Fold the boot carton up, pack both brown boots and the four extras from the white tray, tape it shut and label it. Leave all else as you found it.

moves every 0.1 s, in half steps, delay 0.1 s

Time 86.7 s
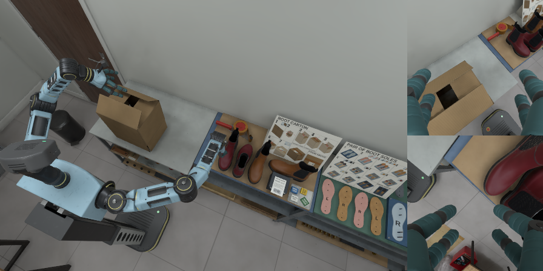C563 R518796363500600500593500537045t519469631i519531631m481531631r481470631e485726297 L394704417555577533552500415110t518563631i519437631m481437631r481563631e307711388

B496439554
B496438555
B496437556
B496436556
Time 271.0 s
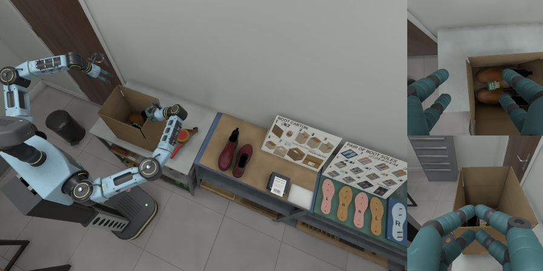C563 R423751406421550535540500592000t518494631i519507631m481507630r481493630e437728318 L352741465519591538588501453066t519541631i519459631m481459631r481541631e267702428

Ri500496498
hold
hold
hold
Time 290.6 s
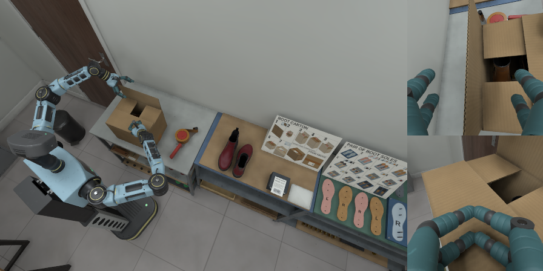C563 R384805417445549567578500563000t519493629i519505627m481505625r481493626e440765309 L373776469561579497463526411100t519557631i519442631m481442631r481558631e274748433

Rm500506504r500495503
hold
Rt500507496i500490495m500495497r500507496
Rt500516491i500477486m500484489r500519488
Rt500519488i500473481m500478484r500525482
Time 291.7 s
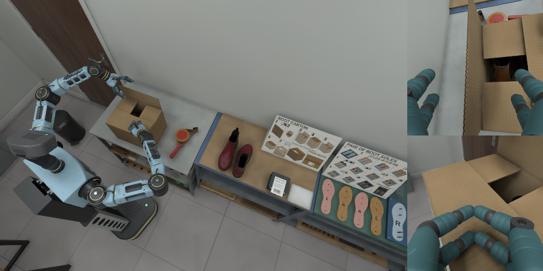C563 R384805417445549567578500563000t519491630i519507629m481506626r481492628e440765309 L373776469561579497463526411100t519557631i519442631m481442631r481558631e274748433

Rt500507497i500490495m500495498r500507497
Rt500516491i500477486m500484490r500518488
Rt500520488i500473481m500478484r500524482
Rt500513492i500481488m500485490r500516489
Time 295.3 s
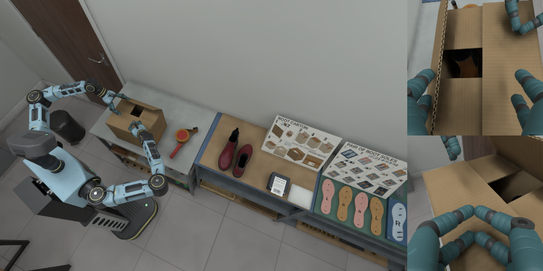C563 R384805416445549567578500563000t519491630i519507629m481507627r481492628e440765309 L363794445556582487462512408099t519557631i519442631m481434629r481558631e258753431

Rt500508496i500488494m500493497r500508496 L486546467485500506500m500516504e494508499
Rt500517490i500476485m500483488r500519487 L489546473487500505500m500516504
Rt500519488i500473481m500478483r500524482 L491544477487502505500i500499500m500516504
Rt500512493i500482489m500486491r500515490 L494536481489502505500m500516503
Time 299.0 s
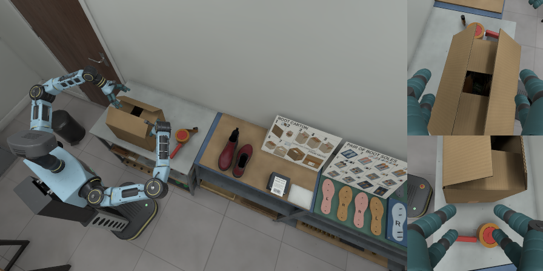C563 R429786398467586538531471591046t519469631i519531631m481531631r481469631e441749301 L374764443556582490482500402111t519564631i519437631m481437631r481563631e272740431

R561510489497436456500e492490539 L533440470500476498500
R557514492495434458500e490488541 L533440470500476496500
R554516494494434460500e489488543 L533438468502476496500
R548520495492432463500e487490546 L533438468501476494500
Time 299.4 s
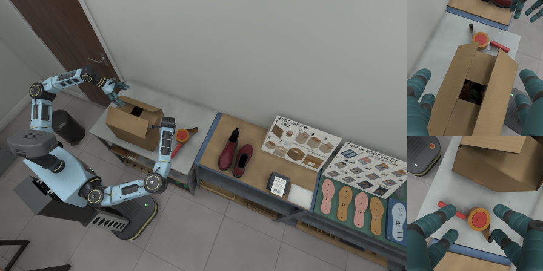C563 R439789397477594526487471595046t519469631i519531631m481531631r481469631e440748308 L381754439558582498497500400111t519564631i519437631m481437631r481563631e277733429

R544524497490432465500 L533438468501476494500e530456481
R540526500488430467500 L531440470499474494500
R536528502487430469500 L531438470499474494500
R530532503485432473500 L531440470499476494500
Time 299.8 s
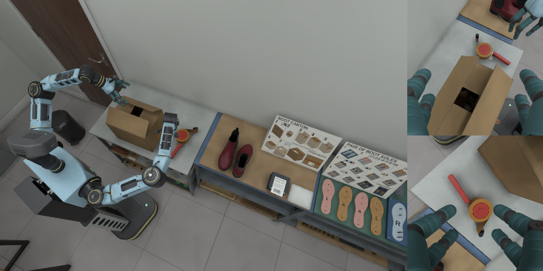C563 R447793397488598512446483582045t519469631i519531631m481531631r481469631e437747315 L387743434560580507512500401111t519564631i519437631m481437631r481563631e282726426

R525532503485436477500 L529446473501480494500
R519528504486446481500 L524454477501482494500
R512520503490460485500 L516466482501486494500
R508512501493474489500 L511476487
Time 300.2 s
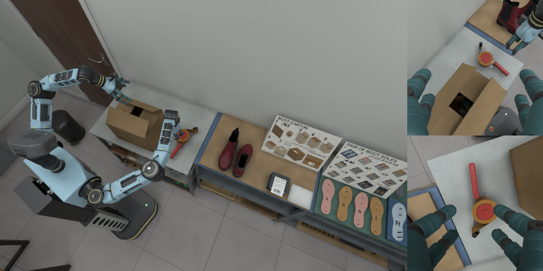C563 R452798398497600502420497560045t519469631i519531631m481531631r481469631e435748322 L391735430561578514523500403111t519564631i519437631m481437631r481563631e286721422

R502506498497486494500 L503486492500496498500
R500502498
hold
hold
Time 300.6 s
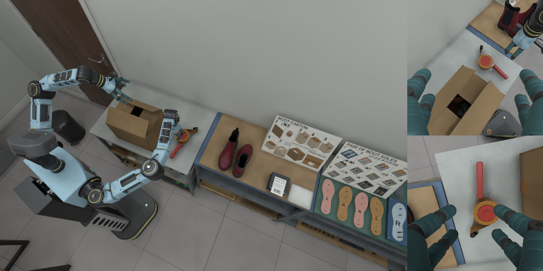C563 R452799398499600500416499555045t519469631i519531631m481531631r481469631e435748323 L392733430561577515525499403111t519564631i519437631m481437631r481563631e287720421

hold
hold
hold
R496498496 L496500500
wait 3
R498500498 L496500498
R498506498e497506506 L496508498e500506498
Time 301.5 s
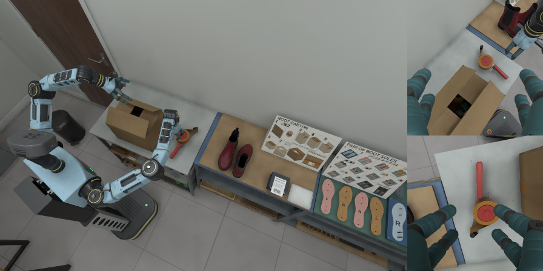C563 R452799398499600500417499555045t519469631i519531631m481531631r481469631e435748322 L392734430561577515525499403111t519564631i519437631m481437631r481563631e287720422

R496520498e497518506 L498520498e500518498
R496534498e497534506 L498534498e502534498
R498548498e497548506 L498548498e502548502
R498560498e499558506 L498560498e500556504
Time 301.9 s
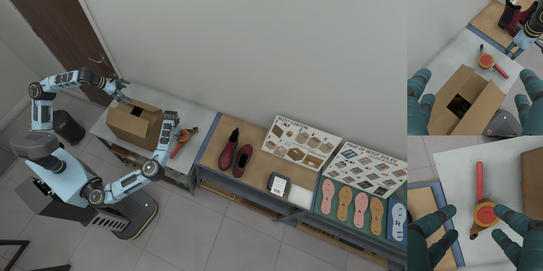C563 R452805398499600500417499555045t519469631i519531631m481531631r481469631e435753323 L392739430561577515525499403111t519564631i519437631m481437631r481563631e287725421

R498558498e499558506 L498560498e500556504
R498554498e499554506 L498554498e502554502
R498550498e497552506 L498550496e502552502
R498546496e497550506 L498546496e504550500
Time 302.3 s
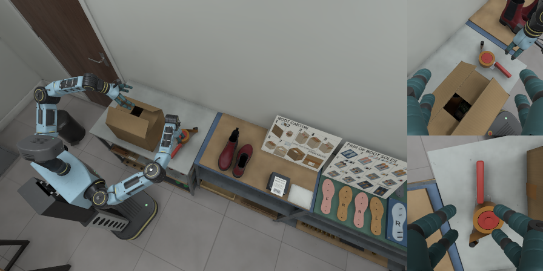C563 R452815398499600500417499555045t519469631i519531631m481531631r481469631e435762323 L392749430561577515525499403111t519564631i519437631m481437631r481563631e286734422

R498548496e497552506 L498548498e504552500
R498552498e497554506 L498552498e502556500
R498552498e497556506 L498554498e502556502
R498550498e497554506 L498552498e502554502
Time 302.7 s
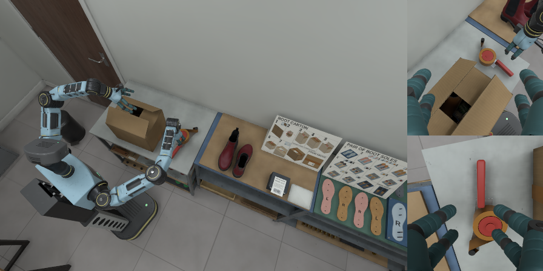C563 R452824398499600500417499555045t519469631i519531631m481531631r481469631e435771323 L392758430561577515525499403111t519564631i519437631m481437631r481563631e286743422

R498548498e499552506 L498548498e502552500
R498550498e497552506 L498550498e502552500
R498550498e497554506 L498550498e502554500
R498550498e497554506 L498550498e504554502
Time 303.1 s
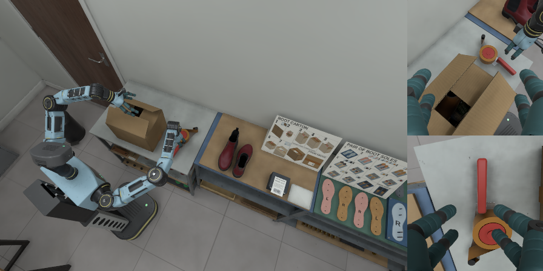C563 R452833398499600500417499555045t519469631i519531631m481531631r481469631e435780323 L392767430561577515525499403111t519564631i519437631m481437631r481563631e286752422

R498544498e497550506 L498544498e504552500
R498534498e497544506 L498534498e506544497
Le506528497
hold
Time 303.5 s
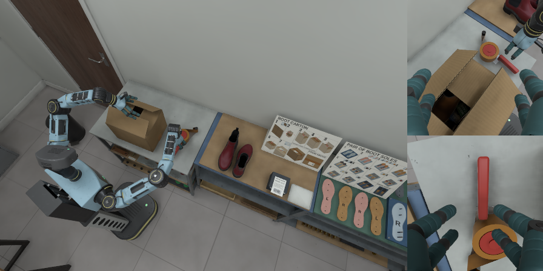C563 R452839398499600500417499555045t519469631i519531631m481531631r481469631e435788323 L392773430561578515525499403111t519564631i519437631m481437631r481563631e287759421

hold
hold
hold
R496510500t500504500i500496500m500496500r500504500
R494520501t500505499i500493499m500492498r500507499
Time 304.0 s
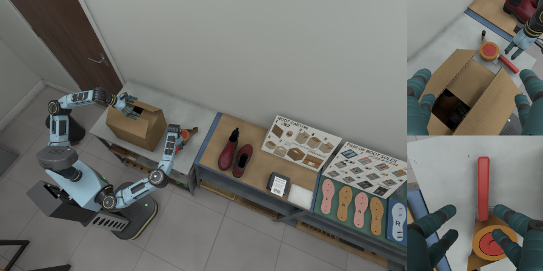C563 R452839398499600500417499555045t519469631i519531631m481530631r481469631e435788323 L392773430561577515525499403111t519564631i519437631m481437631r481563631e287760421

R492540505500498498500t500516496i500476493m500476493r500524493
R491556507t500505499i500493498m500492498r500507498
R487572509500496498500t500498501i500503501m500504501r500497501
R485580510
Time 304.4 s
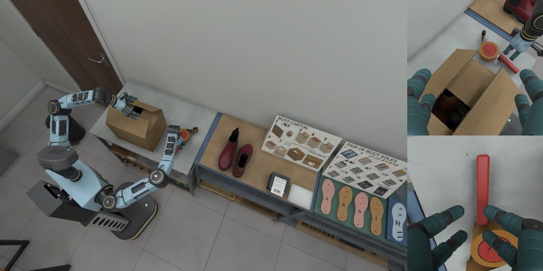C563 R451847399500600500416500554021t519480629i519517628m481516628r481483628e435792324 L392773430561577515525499403111t519564631i519437631m481437631r481563631e287760421

R487576509500496500500
R489566507
R492548505
R496532500t500505500i500496500m500496500r500504500
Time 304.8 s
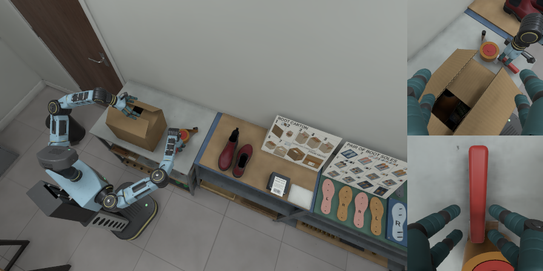C563 R449859401500600499415500553035t519474631i519525631m481525631r481475631e434797326 L392774430561577515525499403111t519564631i519437631m481437631r481563631e287760421

R498516498
Rt500505500i500495500r500505500
R498502498t500505500i500496500m500496500r500505500
Rt500505500i500496500m500496500r500504500
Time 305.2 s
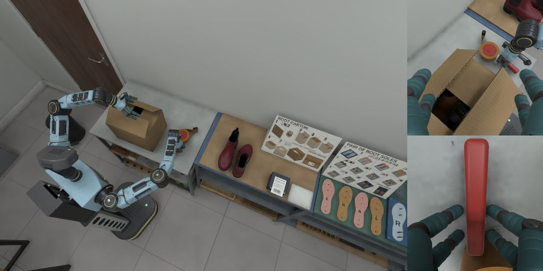C563 R449863401500600500415500553025t519479631i519521631m481522631r481479631e434799326 L392773430561577515525499403111t519564631i519437631m481437631r481563631e287760421

Rt500505500i500496500m500496500r500504500
Rt500505500i500496500m500496500r500504500
Rt499500500i500501500m500496500r500504500
Rt500507497i500490497m500491497r500509497
Rt500519491i500471486m500473487r500527486
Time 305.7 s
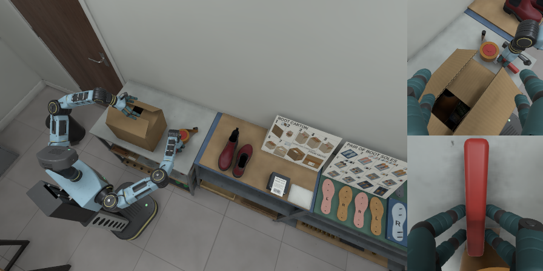C563 R449863401500600500415500553019t518483631i519519631m481518631r481483631e434799326 L392773430561577515525499403111t519564631i519437631m481437631r481563631e287760421

Rt500530483i500457471m500459472r500541472
Rt500531480i500455466m500457467r500543467
Rt500531481m500458468
Rt500530482i500456467
Rr500542468
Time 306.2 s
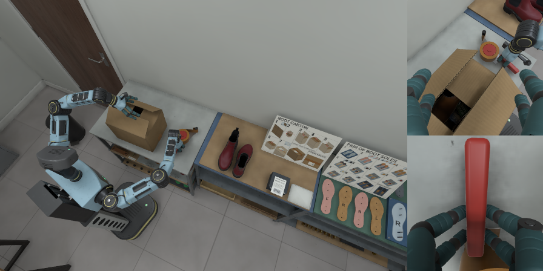C563 R449863401500600500415500553015t519486630i519517631m481516630r481485630e434799326 L392774430561577515525499403111t519564631i519437631m481437631r481563631e287760421

R498490498
R498480498e497484506
R496458496e498474500
R493438491e503472490
R490414485506504497500e510462477
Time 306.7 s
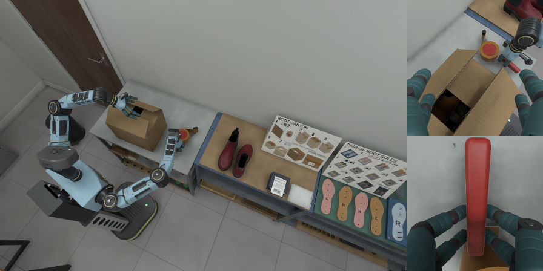C563 R449858401500600499415500553015t519486630i519517631m481516630r481485630e434795326 L392774430561578515525499403111t519564631i519437631m481437631r481563631e287760421

R492394479510510497500e514458460 L496498496
R499388474520522496500e520458442
R509390471528532495500e522464429
R521398474538544494500e523474415
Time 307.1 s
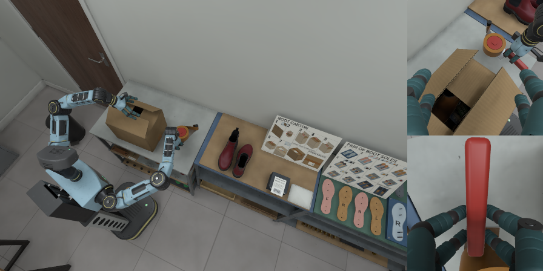C563 R449840397502600507421497561015t519486630i519517631m481516630r481485630e437788316 L392774430561577515525499403111t519564631i519437631m481437631r481563631e287760421

R530406477544552495500e519478413
R536410478548556497500
R538414480552556500500
R538414480553556504500
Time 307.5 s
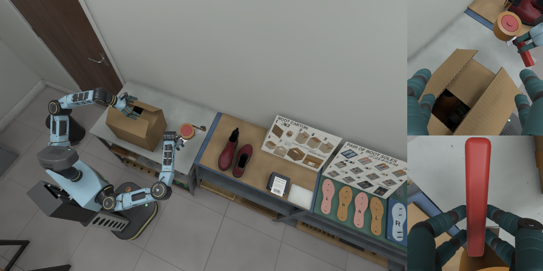C563 R454827394509596528440483578015t519486630i519517631m481516630r481485630e440785305 L392774430561577515525499403111t519564631i519437631m481437631r481563631e287760421

R538414480555554508500
R538414480555552510500
R538416480558550512500
R538416480558546516500
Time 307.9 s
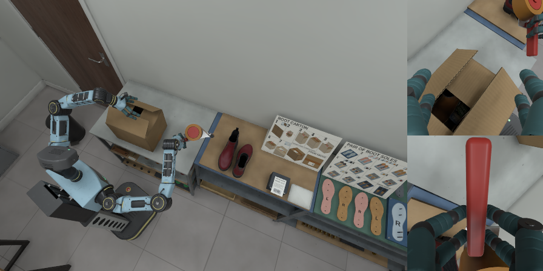C563 R462810391519581555473450582015t519486630i519517631m481516630r481485630e441787288 L392774430561578515525499403111t519564631i519437631m481437631r481563631e287760421

R538416482558544520500
R538416482559540524500
R536416482559538524500
R538416482561534526500t500529483i500456466
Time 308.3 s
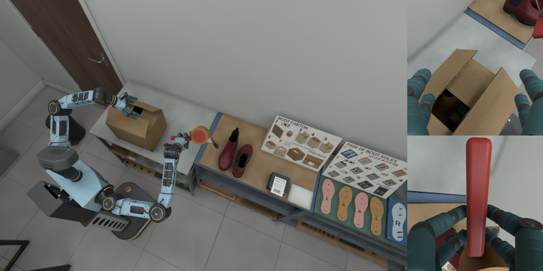C563 R470796389526561575502423563015t519486630i519517631m481516630r481485630e439789278 L392774430561578515525499403111t519564631i519437631m481437631r481563631e287760421

R536416482561532528500
R538416482564528531500e490508463
R536418482564524533500
R538418482564520533500
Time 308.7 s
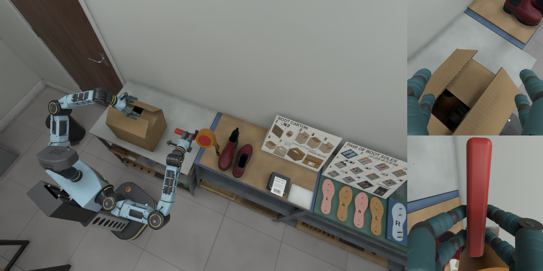C563 R477782386531536588527408528015t519486630i519517631m481516630r481485630e438791271 L392774430561578515525499403111t519564631i519437631m481437631r481563631e287760421

R538420484562516536500
R540424484560514538500 L500498498
R542430483557510542500 L506498495
R546442481549508547500 L517498490
